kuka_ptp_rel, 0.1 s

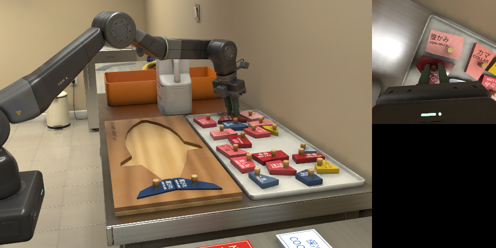R joints -24 68 28 2 70 -7, 806 272 34, 22 13 -97, 51 -86 0, 20. Torso joints 450. Base. Camera 372 -1033 417, 19 94 -30, 98 -20 -2

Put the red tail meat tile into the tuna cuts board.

GRIP(0.4)
